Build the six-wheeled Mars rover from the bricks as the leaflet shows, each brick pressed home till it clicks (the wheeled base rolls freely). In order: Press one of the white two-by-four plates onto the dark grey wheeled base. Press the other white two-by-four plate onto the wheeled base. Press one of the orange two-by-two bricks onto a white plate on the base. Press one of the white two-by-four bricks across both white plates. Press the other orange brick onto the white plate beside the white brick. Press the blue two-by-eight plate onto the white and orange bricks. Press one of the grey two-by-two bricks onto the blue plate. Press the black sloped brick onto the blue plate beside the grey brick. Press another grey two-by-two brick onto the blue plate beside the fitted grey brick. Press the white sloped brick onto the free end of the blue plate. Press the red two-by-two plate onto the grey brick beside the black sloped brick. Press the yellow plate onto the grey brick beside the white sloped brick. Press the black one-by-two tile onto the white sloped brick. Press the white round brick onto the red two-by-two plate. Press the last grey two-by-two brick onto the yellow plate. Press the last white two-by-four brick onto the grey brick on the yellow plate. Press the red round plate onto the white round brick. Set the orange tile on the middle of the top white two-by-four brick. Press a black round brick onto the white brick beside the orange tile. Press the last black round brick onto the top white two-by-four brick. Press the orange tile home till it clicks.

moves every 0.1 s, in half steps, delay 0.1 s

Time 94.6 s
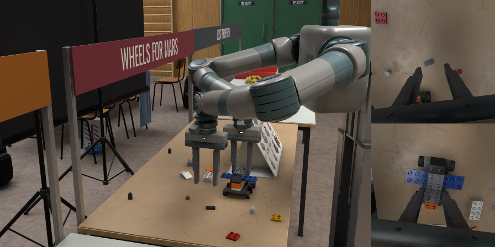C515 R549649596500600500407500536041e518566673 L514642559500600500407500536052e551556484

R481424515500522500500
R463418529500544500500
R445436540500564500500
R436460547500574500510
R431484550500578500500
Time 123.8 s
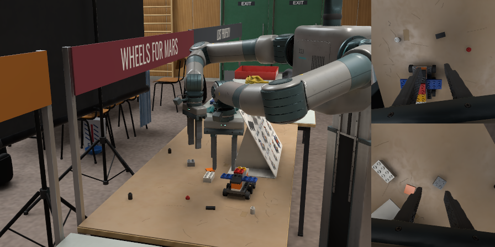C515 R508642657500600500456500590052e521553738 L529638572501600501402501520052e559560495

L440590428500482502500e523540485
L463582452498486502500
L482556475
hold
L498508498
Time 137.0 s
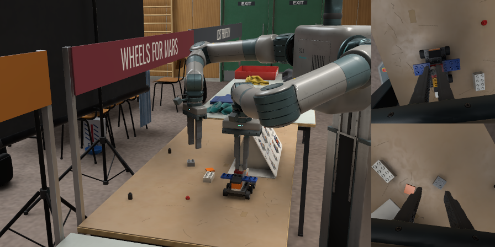C515 R508642657500600500456500590052e521553738 L547640585500600500406500535014e556564501

L498502500
L502504498
L504508499
L504510499
hold
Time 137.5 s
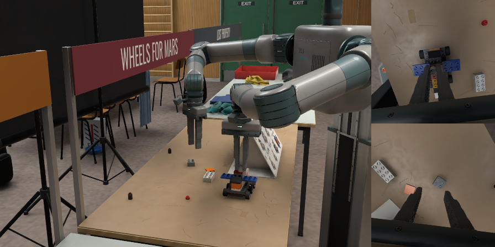C515 R508642657500600500456500590052e521553738 L546641585501600500406501535014e556565501

L502508498
hold
hold
L502504498
L502500498500500500512
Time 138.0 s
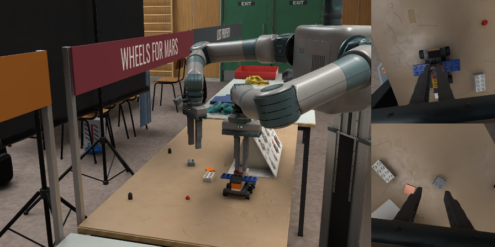C515 R508642657500600500456500590052e521553738 L546641585500600500406500535014e556565501

hold
R502500500500502502500 L502492500
R499510504500512502500 L502470500
R495524507500524502500 L505450493
R488538512500542500500 L518446460
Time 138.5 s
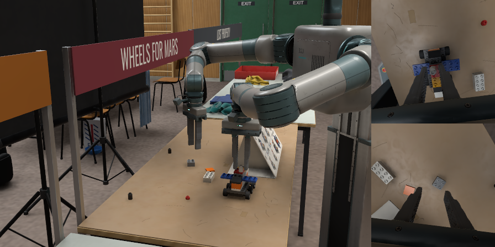C515 R508643658500600500459500591052e521553739 L546639585501600500406501535026e556564501

R484546514500556500500 L533456420
R486548512500558500500 L549482384
R491544509500548500500 L555504367
R495528505500530502500 L558522361
R498514502 L558530361e633498385
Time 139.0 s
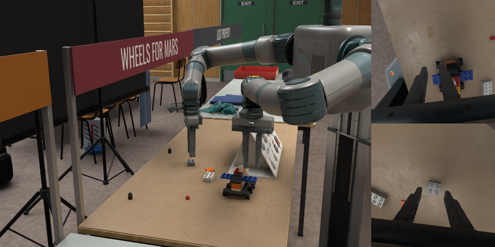C515 R505653660500600500493500600052e522558739 L554633566500600500406500535026e567558485

L558534361e644498393
L556534365e649496404
L549532382e633494424
R502498500500500500500 L541526405
L525516441
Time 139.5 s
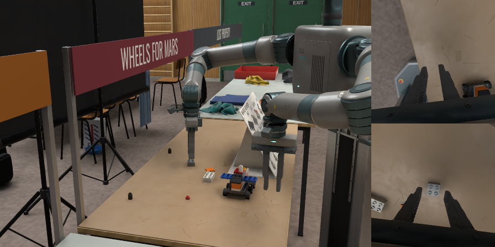C515 R505654660500600500497500600052e522559739 L565641538500600501406500535026e597558463

hold
hold
L502500498
hold
hold
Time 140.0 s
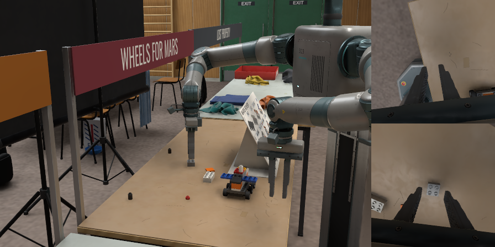C515 R505654660500600500497500600052e523559739 L567642533501600500406500535026e606558460

R502514498
R502530498
R502544500
R500546500
R502534500
hold
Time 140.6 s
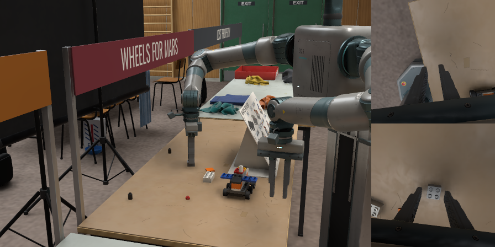C515 R505661660500600500497500600052e522562738 L567642533501600500406500535026e606558460

hold
hold
hold
R502498500500500500460
R502498500500500500460
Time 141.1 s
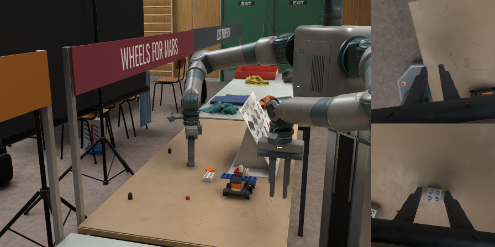C515 R505663660500600500497500600052e522564737 L567642533500600500406500535026e606558460

R502498500500500500460
R502498500500500500490
R501486494500498500490e493492493
R502464484500496500490e487480490
R507444457500486500500
R515430419500472500500
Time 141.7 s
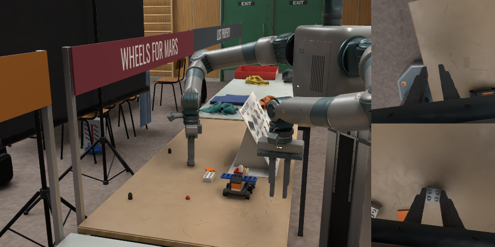C515 R505661659500600500496500600030e521562737 L567642533500600500406500535026e606557460

R526426389502458500500
R534428372502448500500
R544432371500442500500
R554438377500438500500e439478383
R563442382500436500500e444472380
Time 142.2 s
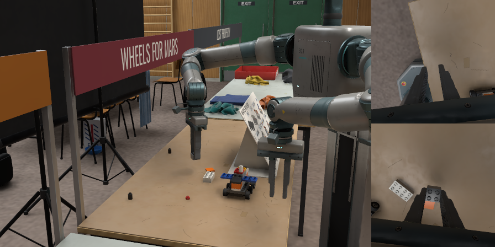C515 R510647638500600500467499595030e510559720 L567642533501600500406500535026e606558460

R570444388500434500500e451474375
R578448391500434498500
R585450394500434498500
R597456400500436498500
R608462404498440500500
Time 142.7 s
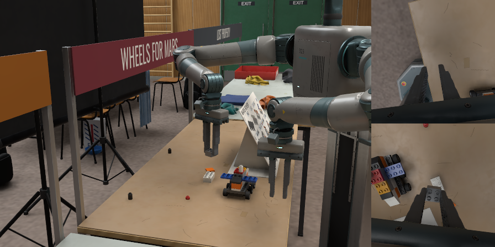C515 R524635614500600501427499569030e500554694 L567642533500600500406500535026e606558460

R613480414498448500500
R608506428498456500500
R585528451500470498500
R551538474500482498500
R522532491
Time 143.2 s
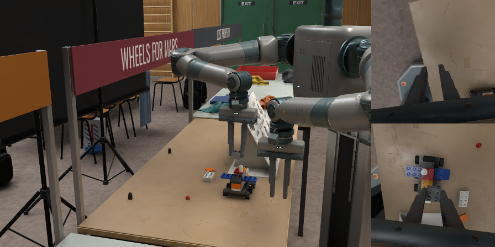C515 R546633597499600500408499538030e498555665 L568642533500600500406500535026e606558460

R506518501498498500500
hold
hold
hold
hold
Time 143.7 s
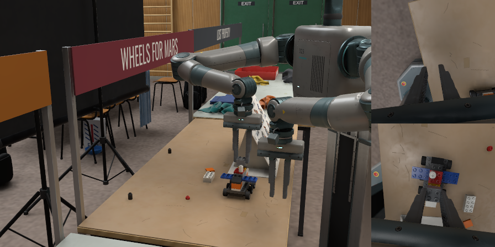C515 R549637595500600500406500535030e499559663 L567642533500600500406500535026e606558460

hold
R499498504
hold
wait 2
R500514502e500502502
R498528502
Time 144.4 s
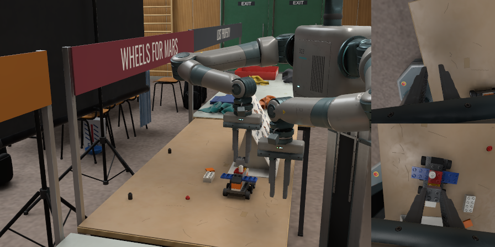C515 R548637595500600500406500535030e499559663 L568642533500600500406500535026e606558460

R498532502
R500524502
R504510501
R508504501
hold
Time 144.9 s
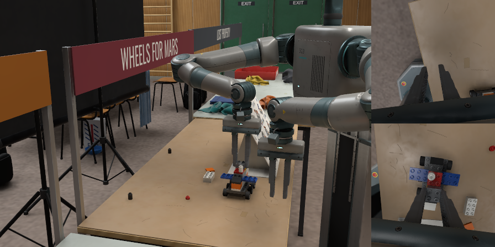C515 R548641595500600500406500535030e499560663 L568642533500600500406500535026e606558460

hold
R502508502
R501516504
R501520504
R500520502
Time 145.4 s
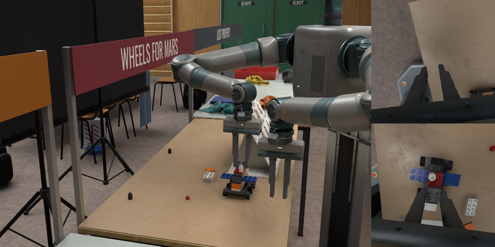C515 R548642595500600500406500535030e499561663 L568642533500600500406500535026e606558460

hold
R501518504
hold
hold
hold
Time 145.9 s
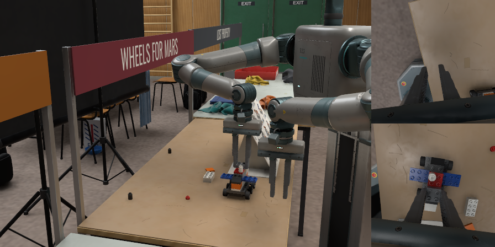C515 R548642595500600500406500535030e500561663 L568642533500600500406500535026e606558460

R501508504
R501502504500500500511
R501500504
R502490502
R502468502
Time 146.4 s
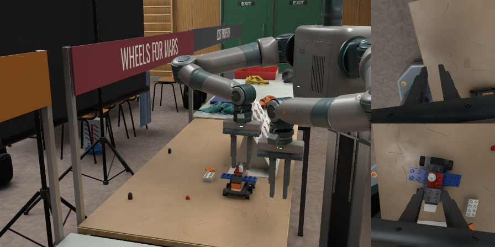C515 R548643595500600500406500535041e500562663 L567642533501600500406500535026e606558460

R499442504
R485412516500498500500
R468398534
R442432560500496500500
R420484583500496500510
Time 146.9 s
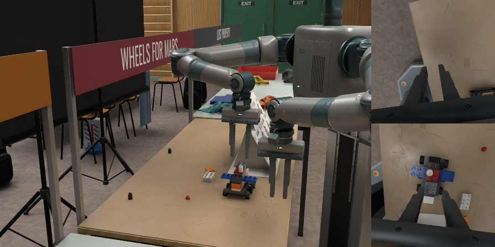C515 R546630597500600500406500535041e498552666 L568642533500600500406500535026e606558460

R410540593500494500500
R411576591500494500500
R421600581500494500500
R430612570e525552585
R449606553502496502500
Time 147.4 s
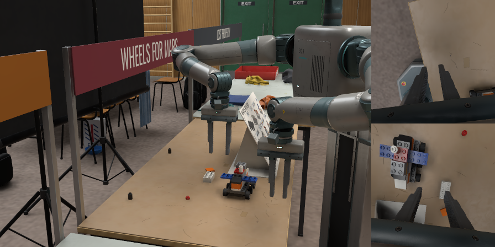C515 R528637614500600500405501531051e500554693 L567642533500600500406500535026e606558460

R466590535
R485558520
R493528509
hold
hold
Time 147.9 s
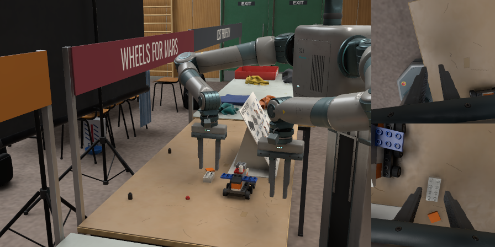C515 R521654621500600500404500529051e503562700 L567642533500600500406500535026e606557460

R502500500
hold
R502508500
R504524501
R504538501
R504548501
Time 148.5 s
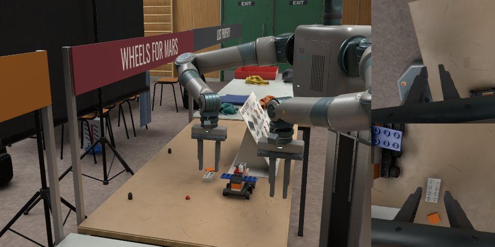C515 R521656621500600500404500529051e503563700 L567642533500600500406500535026e606557460

R502540502
R502526502
hold
hold
hold
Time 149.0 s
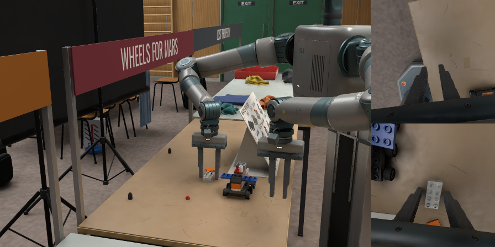C515 R521663621500600500404500529051e504568699 L567642533500600500406500535026e606557460

hold
R500498500500500500460
R500498500500500500460
R500498500500500500460
R502498502500500500490
R502484502498500500490
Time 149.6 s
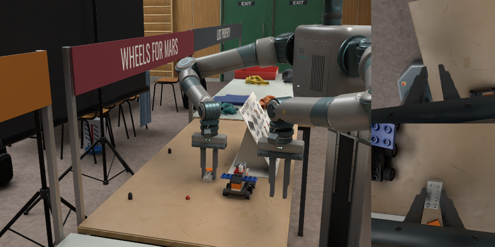C515 R521663621500600500404500529030e504568699 L567642533500600500406500535026e606557460

R502458502498500500490
R502418500
R502378500
R507362495500514498500e488420502
R516372488502538498500e486426488
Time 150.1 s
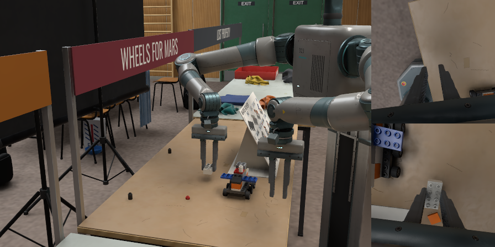C515 R521652621499600499404500529030e503561701 L567642533500600500406500535026e606557460

R526398478502562498500
R536424467502576498500
R542448462500580498500
R545464458500582500500
R547474459500582500500
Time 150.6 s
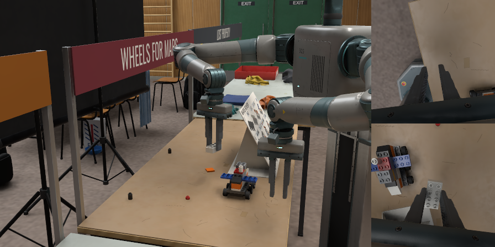C515 R526631616500600500424500565030e501551696 L567642533500600500406500535026e606558460

R547482457500584500500
R548486455500584500500e490510436
R548490455498584500500e494512432
R550492453498582500500e494512432
R554496452498582500500
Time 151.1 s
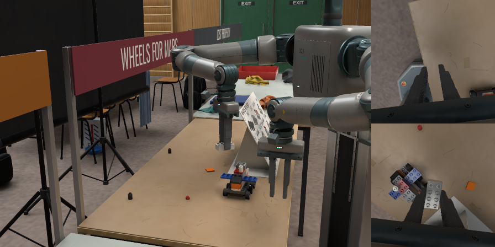C515 R536627607500600500475500597030e498553682 L567642533500600500406500535026e606558460

R557504448498578500500
R557512446500574500500
R548522455500556500500
R531530472498534500500
R514528490
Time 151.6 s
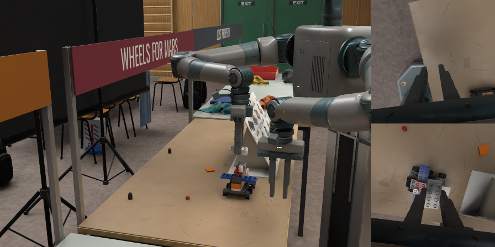C515 R547629596500600500529500596030e499558665 L568642533500600500406500535026e606558460

R504518501
hold
R502500502500500500500
hold
hold
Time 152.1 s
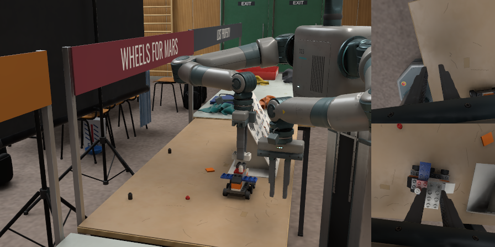C515 R548633595500600499535501594030e500562664 L567642533500600500406500535026e606558460

R502514502
R503528505
R503532505
R501524504
R497510504
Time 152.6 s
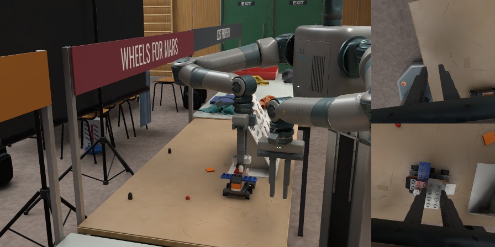C515 R549636595500600500535500594030e500564664 L568642533500600500406500535026e606558460

R493502505
hold
R495504503
R502508502
R504516503
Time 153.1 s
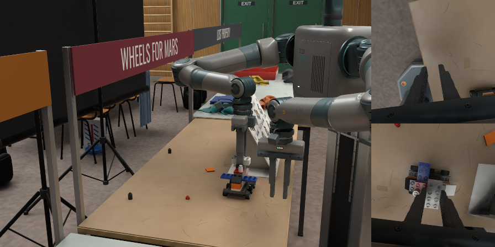C515 R548637595501600499535500594030e500565665 L568642533500600500406500535026e606558460

R502518502
R502518502
hold
hold
hold
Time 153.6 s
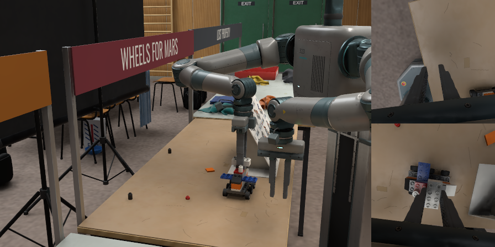C515 R548638594500600500535500594030e500565664 L568642533500600500406500535026e606558460

R503508505
R503502505500502500511
R503500505
hold
hold
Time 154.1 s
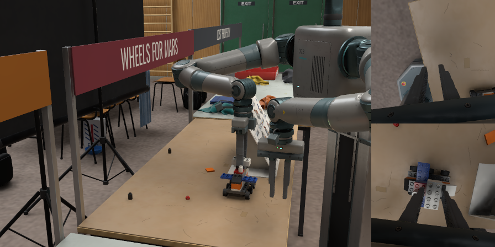C515 R548638595500600500536500593041e500566664 L567642533501600500406500535026e606558460

R502492502
R499472504
R491450507500504500500
R457440516500514500500
R419446524500528500500
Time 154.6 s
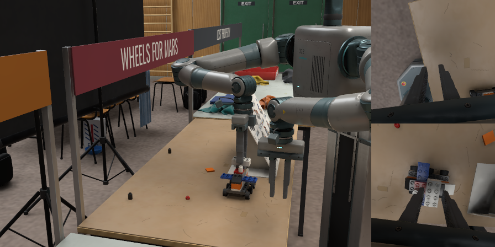C515 R548634595500600500536500593041e500563664 L567642533500600500406500535026e606558460

R387474523500540500500
R371502512500546500494e500486567
R369528494500550500500
R374544474500554500500
R385556456500556502500
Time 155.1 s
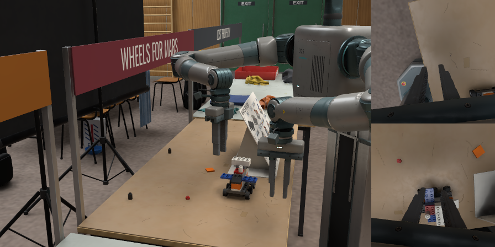C515 R526630597501600500560500580035e499558677 L567642533500600500406500535026e606557460

R396564443500556502500
R408572429500552502500
R421580425500546502500
R442582434499536504500
R465576452497526504500
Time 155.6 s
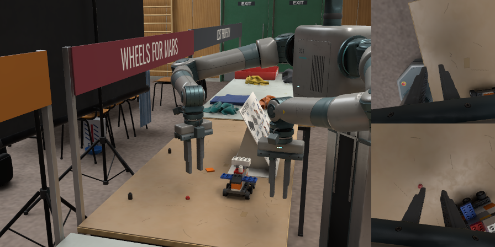C515 R504644585502600501586498551035e500566669 L567642533500600500406500535026e606557460

R484552473
R496526487
hold
hold
hold
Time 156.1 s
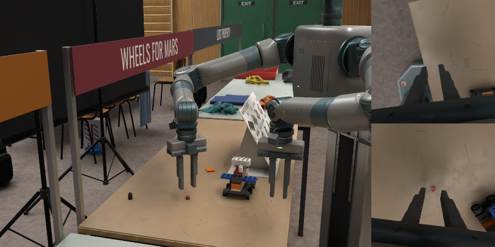C515 R499654578500600500591500541035e502572662 L568642533500600500406500535026e606557460

R502498502500500500500
R502510502
R502528500
R502546500
R502554500
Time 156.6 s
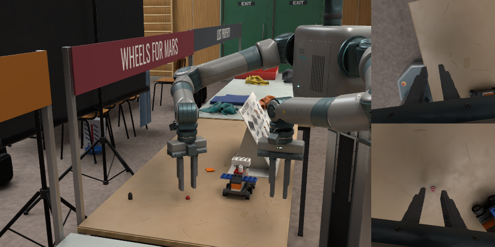C515 R500656578500600500591500541035e502573662 L568642533500600500406500535026e606557460

R500546502
R502528502
hold
hold
hold
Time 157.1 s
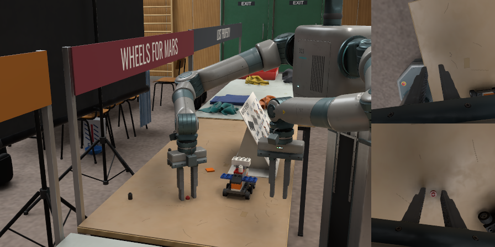C515 R500664578500600500591500541035e504578661 L567642533500600500406500535026e606557460

hold
R500498502500500500465
hold
hold
R502498502
R506486503500502500500
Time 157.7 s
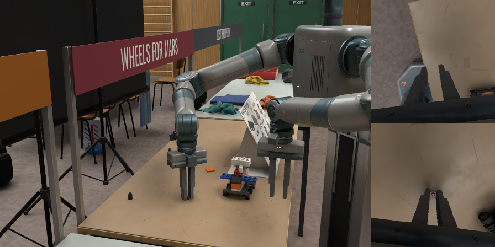C515 R499664578500600500591500541015e504578661 L568642533500600500406500535026e606557460

R512462504500504500500
R532434505500514500500
R560410507500528500500
R585402513500542500500
R601402516500552500500
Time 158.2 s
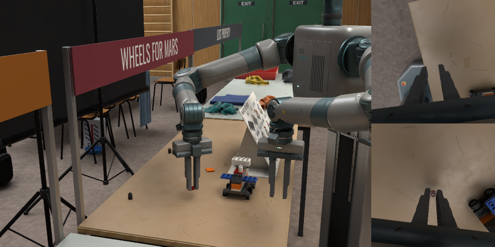C515 R506653579500600500595500532015e503574663 L567642533500600500406500535026e606557460

R607406517500558498500
R611412515502560498500e494474487
R615416516502560498500
R621420517502558498500
R619442517500554498500
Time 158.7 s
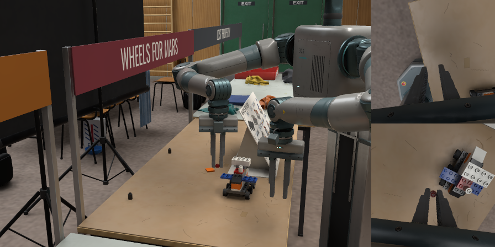C515 R528634582499600500600501490015e501568663 L568642533500600500406500535026e606558460

R611476517500544498500
R585508513500532498500
R551526508
R522528503
hold
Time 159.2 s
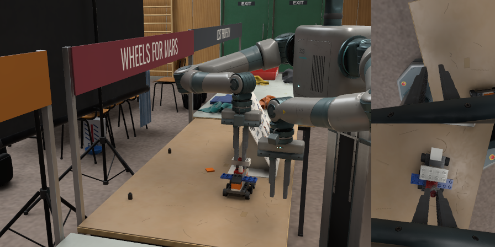C515 R546632584500600500594500465015e502571657 L568642533500600500406500535026e606558460

R504508503
hold
hold
hold
R502506502
R504514503
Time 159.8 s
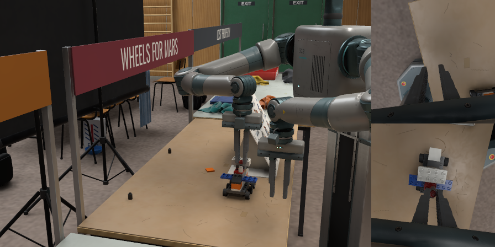C515 R546634584500600500594500465015e503573657 L568642533500600500406500535026e606558460

R504518503
R502514502
R497506504
R495502505
hold
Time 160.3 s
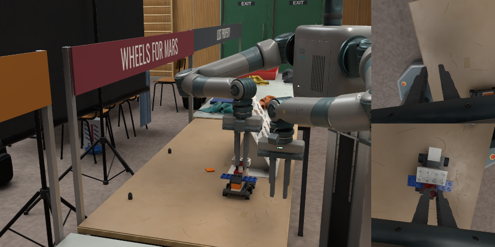C515 R547636584500600500594500465015e503574657 L568642533500600500406500535026e606557460

hold
R502506502
R504508503
R504510503
R504508503
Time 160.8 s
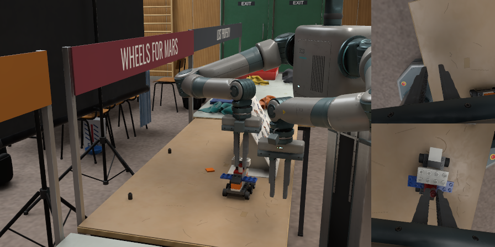C515 R546637584500600500594500465015e503575657 L568642533500600500406500535026e606558460

hold
hold
R504502503
R504500503500500500512
hold
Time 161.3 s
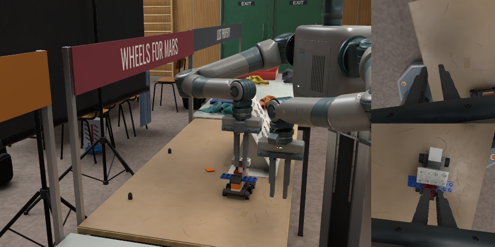C515 R546637584500600500594500465017e503575657 L568642533500600500406500535026e606558460

R502498502
hold
R502492502
R499474504
R495450507500498500500
R472426526500492500500
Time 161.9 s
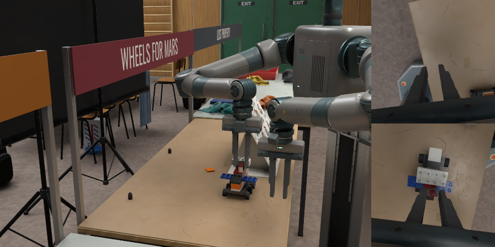C515 R546636584500600500594500465027e503574657 L568642533500600500406500535026e606558460

R446414548500486500500
R423422575500482500500
R416438596500478500525
R420460613500474500500
R430476625502470500500
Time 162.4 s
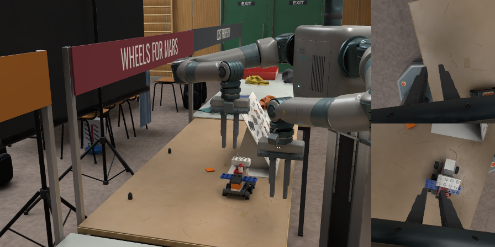C515 R535621595500600499597500474027e499563671 L567642533500600500406500535026e606558460

R443494631502468500500
R456510637502468500500e532490657
R470532637500468500500e545498655
R483552633500470500500
R498576619502470500500
